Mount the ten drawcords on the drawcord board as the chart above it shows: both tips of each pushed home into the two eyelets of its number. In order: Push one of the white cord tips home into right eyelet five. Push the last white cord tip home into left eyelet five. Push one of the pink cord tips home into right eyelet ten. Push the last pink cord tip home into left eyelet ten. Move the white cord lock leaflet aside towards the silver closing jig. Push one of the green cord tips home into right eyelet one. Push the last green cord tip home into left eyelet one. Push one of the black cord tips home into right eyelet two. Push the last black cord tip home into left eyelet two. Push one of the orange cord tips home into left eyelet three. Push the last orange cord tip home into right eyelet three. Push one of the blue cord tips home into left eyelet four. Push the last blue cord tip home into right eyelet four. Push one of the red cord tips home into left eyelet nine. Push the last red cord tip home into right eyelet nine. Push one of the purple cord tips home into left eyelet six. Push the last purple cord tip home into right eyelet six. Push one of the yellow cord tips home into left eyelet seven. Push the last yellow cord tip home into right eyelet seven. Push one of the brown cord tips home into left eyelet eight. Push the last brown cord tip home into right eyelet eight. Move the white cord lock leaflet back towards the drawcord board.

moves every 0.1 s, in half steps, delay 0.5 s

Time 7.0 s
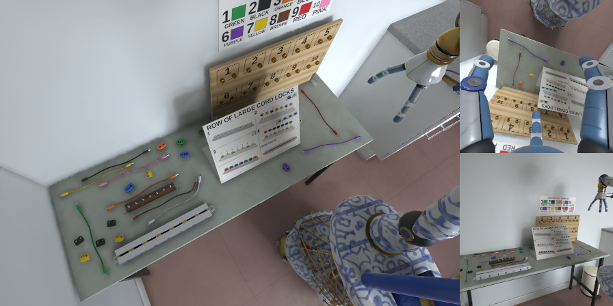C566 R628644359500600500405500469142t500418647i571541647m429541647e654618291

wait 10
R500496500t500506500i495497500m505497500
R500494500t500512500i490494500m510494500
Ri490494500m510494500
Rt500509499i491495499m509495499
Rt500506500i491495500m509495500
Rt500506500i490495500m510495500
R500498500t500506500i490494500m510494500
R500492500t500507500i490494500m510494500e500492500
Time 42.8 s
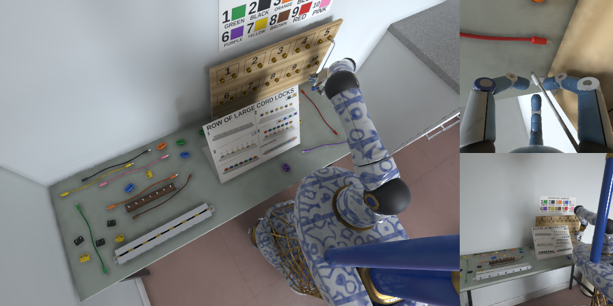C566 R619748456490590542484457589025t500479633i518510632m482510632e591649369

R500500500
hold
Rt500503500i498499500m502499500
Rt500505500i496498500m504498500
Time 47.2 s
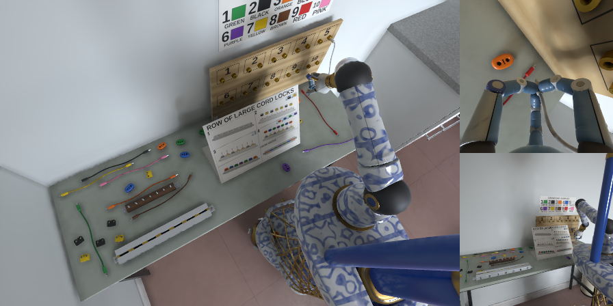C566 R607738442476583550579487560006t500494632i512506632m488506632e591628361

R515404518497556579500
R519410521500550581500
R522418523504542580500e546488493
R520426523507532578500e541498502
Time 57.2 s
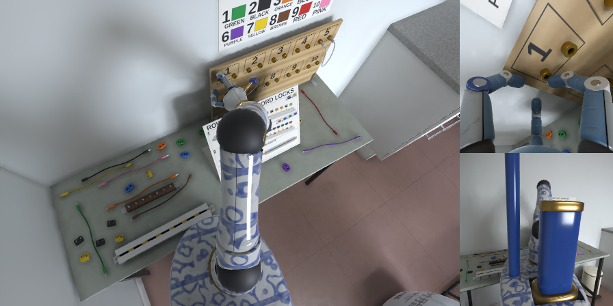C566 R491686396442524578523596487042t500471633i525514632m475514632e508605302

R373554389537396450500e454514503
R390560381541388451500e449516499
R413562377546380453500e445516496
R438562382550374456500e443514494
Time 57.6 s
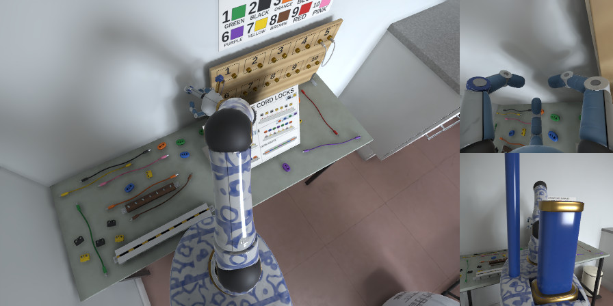C566 R463693383420538547551584518042t500471633i525514632m475514632e502607303

R462562394551370460500e440516493
R483556414549368464500e440516489
R497548438548368469500e441518484
R505538463546368469500e441518480
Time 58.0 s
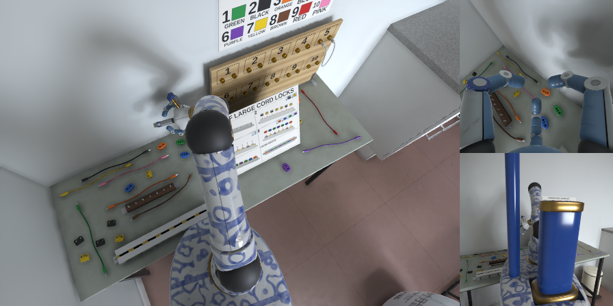C566 R440706357421561496536552578042t500471633i525514632m475514632e491610303

R506528487542372472500e442518478
R503516508536378472500e444516476
R496504525534386473500e448516475
R487494534530396473500e454514474
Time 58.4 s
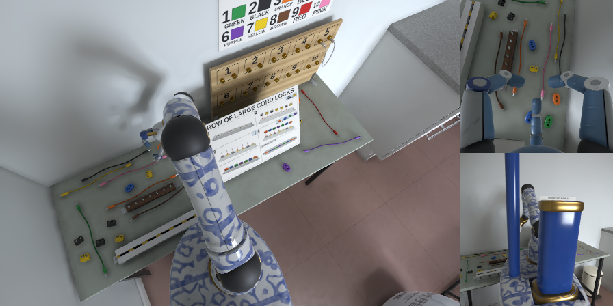C566 R436719338461585465458517589042t500471633i525514632m475514632e479612300

R477488538526406474500e458514476
R474482540525418476500e464510475
R471478537521432479500e470508476
R472478528517446481500e475506481
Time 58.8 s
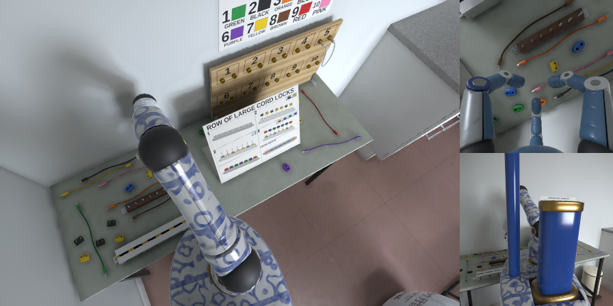C566 R438723339507597477405513527042t500471633i525514632m475514632e469616296

R475482522514458486500
R482488515511472490500
R491494507505486495500
hold
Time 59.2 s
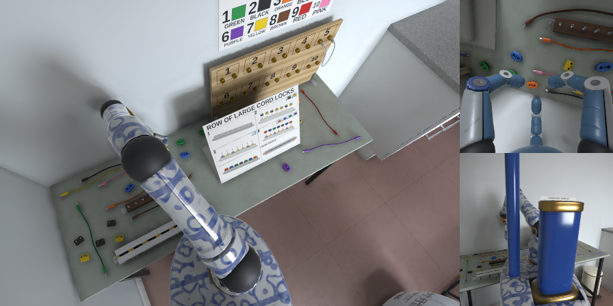C566 R433720347528596505408528472042t500471633i525514632m475514632e461618291

hold
hold
R502510500t500505500i496498500m504498500
R502526498
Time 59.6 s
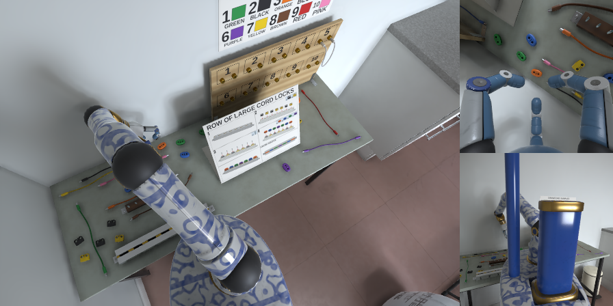C566 R429717351533593518419537455042t500471633i525514632m475514632e458619289

R503552495t500505500m504498500
R503574493t500503500i496498500m504497500
R503584493t500503500i496498500m504498500
R503582493
R503562495t500502498i496497498m504497498
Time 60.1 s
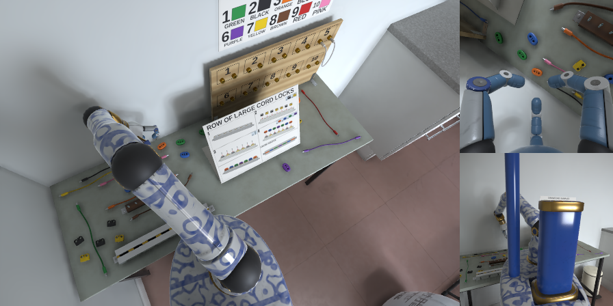C566 R430719351533593518419538455038t500473633i523514632m477514632e458620289

R504538497t500501500i500499500m501499500
R502516498t500502499i496497498m504497498
Rt500506497i491495495m509495495
Rt500500501i501501501m499501501
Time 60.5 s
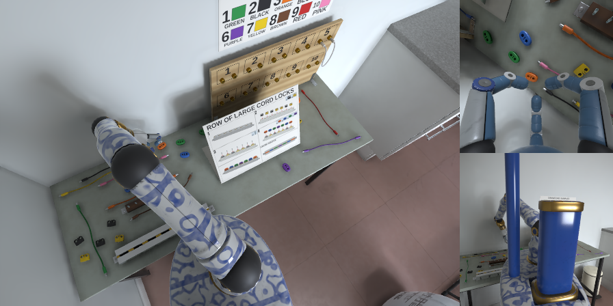C566 R430734350533593518419538455028t500478633i519511632m481511632e454628292

hold
hold
hold
R500500500
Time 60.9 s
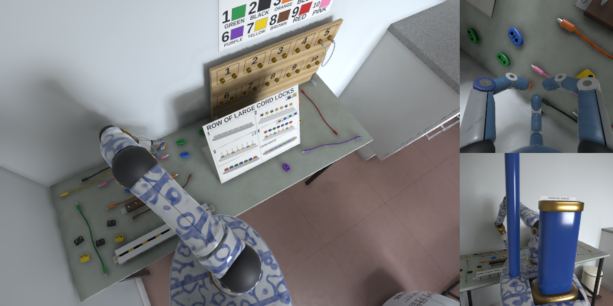C566 R431741349533593518419538455022t500480632i516509631m484509631e453630293

R498500500
hold
hold
hold
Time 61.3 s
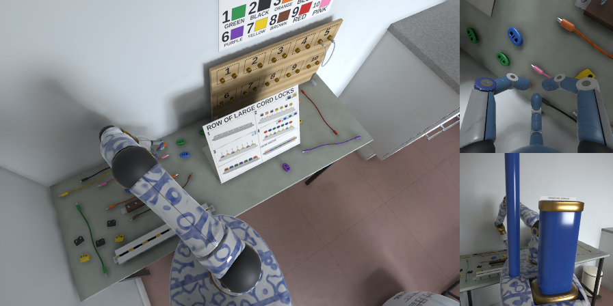C566 R431741349533593518419538455024t500480633i517510632m483510632e453630293

R504510501503500495500
R511522504506500489500
R515540506510500482500
R519548507511500478500
R519546507510500482500
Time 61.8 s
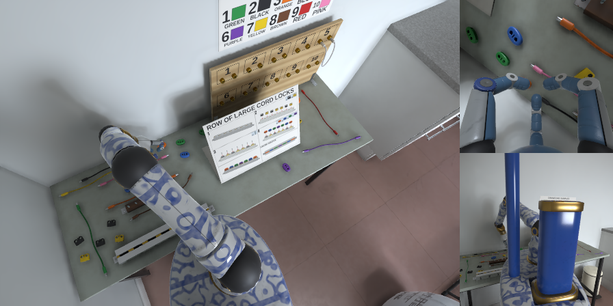C566 R430741349533593518419538455025t500480633i518510632m483510632e453631293

R513536506508500489500
R508528503
R504520501
R504514501
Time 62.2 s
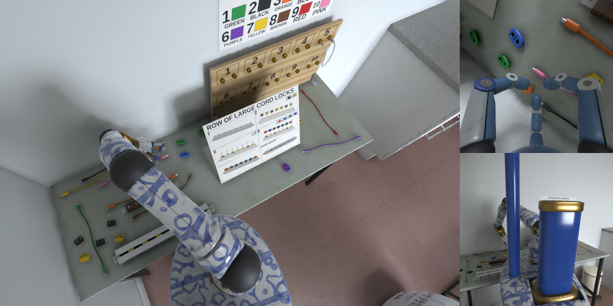C566 R433747350541588522423547457025t500480633i518510632m483510632e448639291

R502510502
hold
R500502500
hold
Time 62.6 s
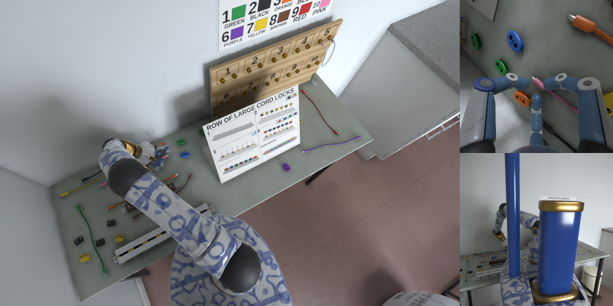C566 R436755351548584526427554459025t500480633i518510632m483510632e445646291

hold
R502502500t500505500i496498501m504498501
R502504500
R502506500t500505499m504498500
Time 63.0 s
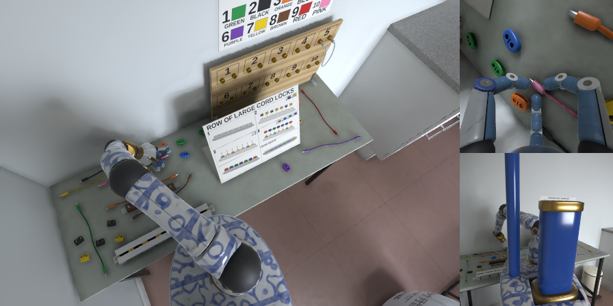C566 R436756352547584526426554459025t500480633i518510632m483510632e445647291

Rt500504500i495498500m505498500
R500506502t500504500i495498500m505498500
R502508502i495499500
Rt500499500i495499500m505498500
R502506500t500501499i498500498m502499498
R502500500t500503498i495499496m505498496
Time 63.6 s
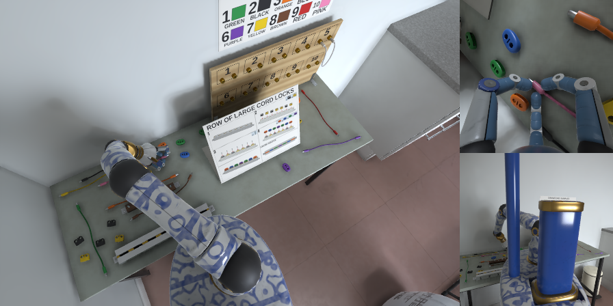C566 R436756352547584526426554459016t500485632i515507633m486507633e445647291

R502490502
R498472498497500507500t500504498i494499496m506498496
R493458497492500515500i493498496
R493460497489500520500i492497495m508497495
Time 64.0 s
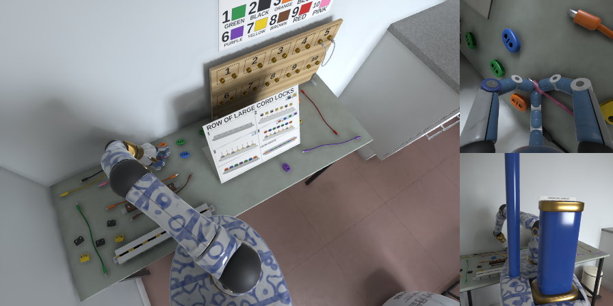C566 R436757352547584526426554459010t500486633i512505633m489505633e445647291

R493470497489500520500t500502499m509497494
R495482497492500513500i491497494
hold
hold
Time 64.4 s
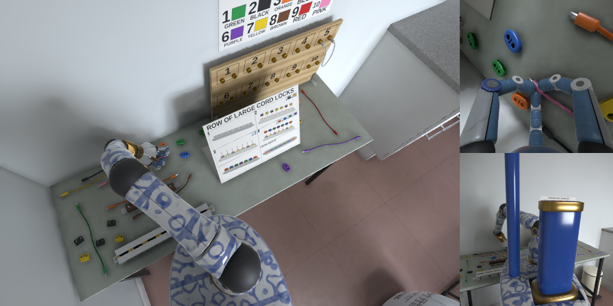C566 R436753351544586525425551458008t500489631i512505632m489505633e448641292

hold
Rt500501500
hold
R500502500m510497493
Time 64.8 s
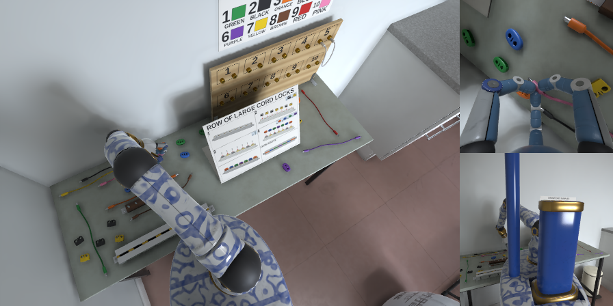C566 R434748351534592520420539455008t500490630i512505632m489505632e452634294

hold
Rm510498493
Ri490497493
hold
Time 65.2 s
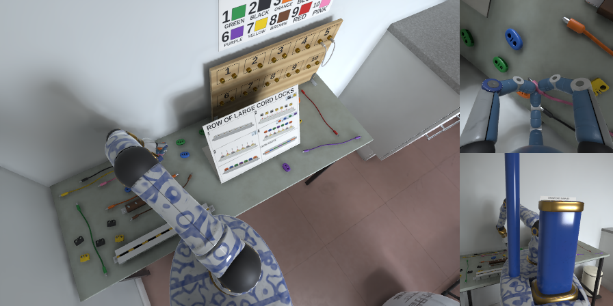C566 R434748351534592519420539455008t500489631i512505632m489505632e452634294

R502498498500502500500
R500488498502508502500
R498472498507516505500
R495448497512530510500t500501501
R493422495516544516500
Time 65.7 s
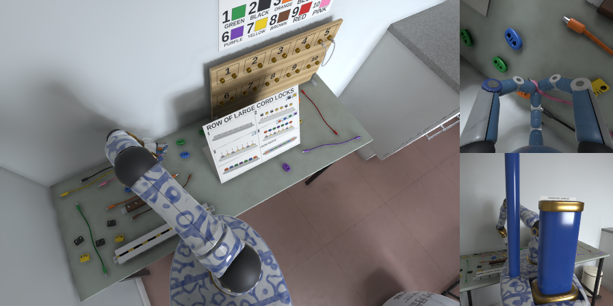C566 R434748351534592519420539455008t500489631i512505632m489505632e452634294

R489402494521558519500
R487390494524568523500i490498493
R487396494526574525500
R487406492524578525500
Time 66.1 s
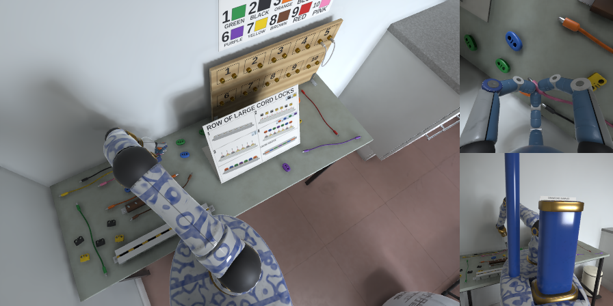C566 R433742350533592519413538467008t500489631i512505632m489505632e453630292

R485424492522580525500m511499493
R485436492522582527500e500474462
R485446494522584529500
R485450492522584529500t500500501
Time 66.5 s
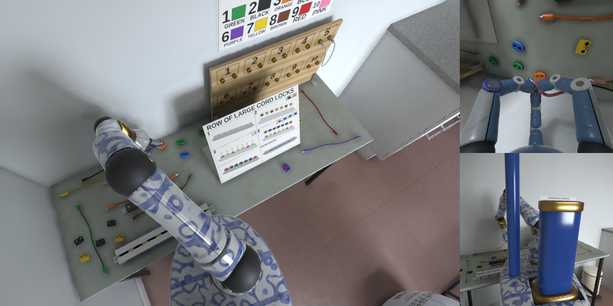C566 R431721349527594521404524517007t500490631i512505632m489505632e457616284

R485452492520584529500
R485452492517584530500
R485452492517584532500t500499500
R487454492515584530500
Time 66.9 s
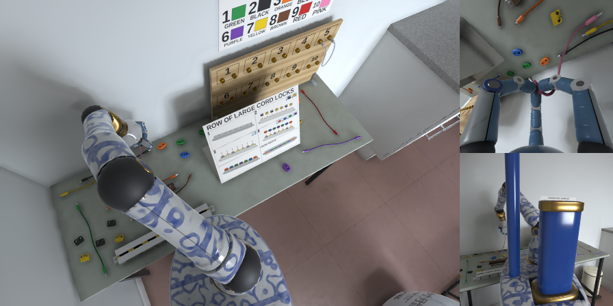C566 R427707347521595522430499571007t500490631i512505632m490505632e458609276

R487458492512576529500m511498492
R489464496510564525500t500499501i489498493
R492474497507544517500
R496484499503528510500
